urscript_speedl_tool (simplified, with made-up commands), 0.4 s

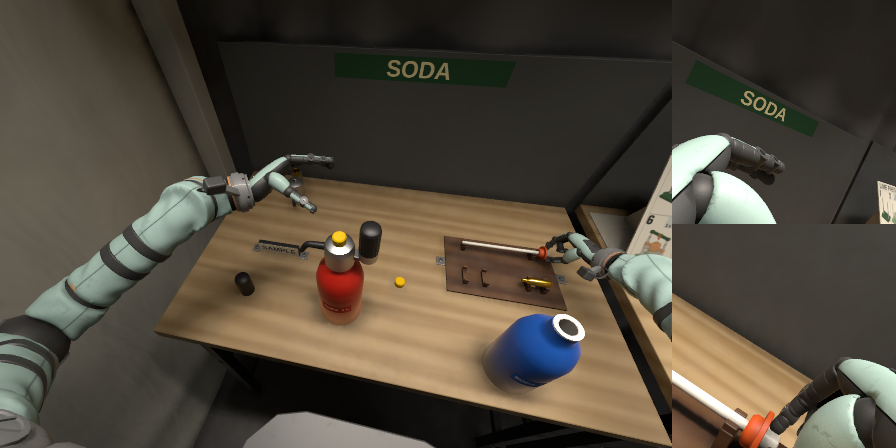R 515 584 412, -27 91 33, 20 -28 94, 7, tips 13 26 104, 13 53 105, 5 37 62. L -33 311 367, 95 21 -22, -26 20 -94, 81, tips 13 10 103, 18 -89 104, 3 -89 105. Base. Head 12 43. Camera 619, -2 75 66, 100 2 0

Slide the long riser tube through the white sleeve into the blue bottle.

right: speedl(in_tool([0.000, 0.000, 0.000, 0.00, 0.00, 0.00]), a=5)
right: rq_move(255)
right: set_thumb([0.000, 0.023, -0.007])
right: set_index([0.004, -0.024, -0.008])
right: set_middle([0.000, 0.000, -0.003])
left: speedl(in_tool([0.000, 0.000, 0.000, 0.00, 0.00, 0.00]), a=5)
left: rq_move(0)
left: set_thumb([0.000, 0.000, 0.000])
left: set_index([0.000, 0.000, 0.000])
left: set_middle([0.000, 0.000, 0.000])
set_base([0.000, 0.000, 0.000])
set_head([0.00, 0.00])
